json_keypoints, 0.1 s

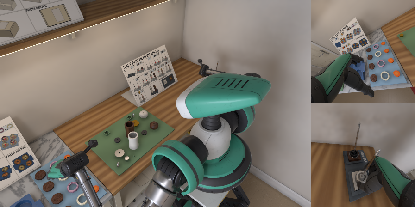R 428 -671 53, 30 -18 -94, -50 -86 0, 20, tips 15 22 124, 15 69 125, 7 45 63, -10 43 56, -22 42 51. L 342 481 239, 0 0 -100, -96 -26 0, 96, tips 15 12 123, 21 -106 124, 4 -106 125, -13 -107 122, -28 -104 102. Base. Camera -231 600 1037, 52 -55 -65, -73 -69 0
{"right": {"points": [392.8, -649.6, 165.3, 438.6, -653.6, 52.6, 418.4, -688.2, 52.8], "thumb": [14.9, 21.9, 123.8], "index": [14.8, 68.9, 125.0], "middle": [6.7, 45.1, 62.9], "ring": [-10.4, 43.0, 55.7], "little": [-22.2, 42.0, 51.0]}, "left": {"points": [341.6, 481.0, 358.7, 285.8, 465.2, 238.6, 397.7, 495.9, 238.7], "thumb": [15.1, 12.0, 123.1], "index": [21.1, -105.7, 124.2], "middle": [4.0, -106.2, 125.3], "ring": [-12.5, -106.9, 121.5], "little": [-28.1, -104.4, 102.2]}, "base": [0.0, 0.0, 0.000]}

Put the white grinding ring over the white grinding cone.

{"right": {"points": [393.5, -650.2, 173.2, 434.9, -659.9, 60.3, 422.1, -681.7, 60.3], "thumb": [17.9, 40.9, 119.8], "index": [17.3, 51.4, 120.1], "ring": [-10.6, 43.3, 55.4], "little": [-21.6, 41.6, 51.0]}, "left": {"points": [342.0, 480.3, 358.9, 286.2, 464.6, 238.9, 398.1, 495.3, 238.9]}}
